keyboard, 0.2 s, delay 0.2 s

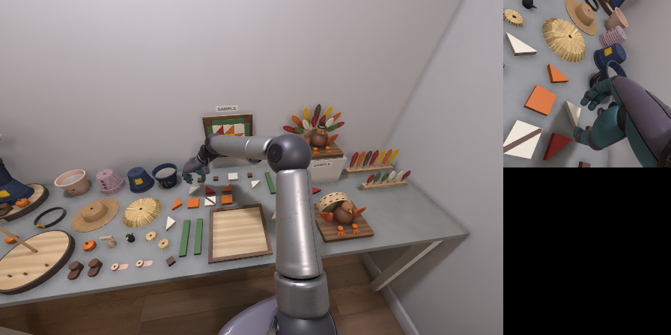R -246 584 604, 0 99 15, -100 0 1, 37, tips 15 20 124, 24 73 125, 6 73 125, -10 40 66, -22 39 60. Base. Head -20 40. Camera 681, 0 64 77, 100 0 0

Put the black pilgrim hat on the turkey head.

> a21 f8 w25 i1 e8 j1 x1
